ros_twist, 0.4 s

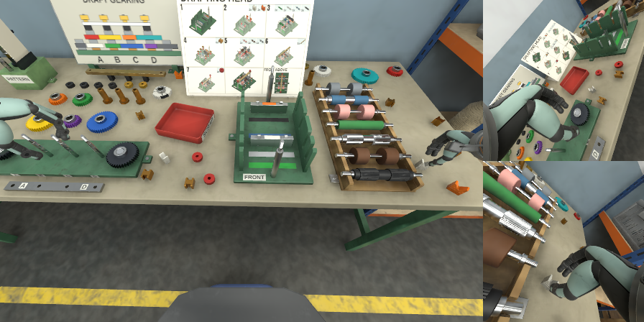R 488 -496 49, 0 0 -100, 92 -39 0, 23, tips 12 21 104, 17 57 106, 3 58 105. L 414 343 193, 0 -1 -100, -90 43 0, 36, tips 13 -15 104, 18 -64 105, 4 -64 105. Base. Head 0 42. Camera 196 0 460, 56 0 -83, 0 -100 0

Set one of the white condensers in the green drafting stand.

right_twist: {linear: {x: 0.002, y: -0.002, z: -0.075}, angular: {x: 0.00, y: 0.00, z: 0.00}}
right_gripper: {position: 0.024}
right_thumb: {thumb_x: 0.000, thumb_y: 0.000, thumb_z: 0.000}
right_index: {index_x: 0.000, index_y: 0.000, index_z: 0.000}
right_middle: {middle_x: 0.000, middle_y: 0.000, middle_z: 0.000}
left_twist: {linear: {x: -0.002, y: -0.001, z: 0.001}, angular: {x: 0.00, y: 0.00, z: 0.00}}
left_gripper: {position: 0.036}
left_thumb: {thumb_x: 0.000, thumb_y: 0.000, thumb_z: 0.000}
left_index: {index_x: 0.000, index_y: 0.000, index_z: 0.000}
left_middle: {middle_x: 0.000, middle_y: 0.000, middle_z: 0.000}
cmd_vel: {linear: {x: 0.000, y: 0.000}, angular: {z: 0.000}}
head: {pan: 0.00, tilt: 0.00}
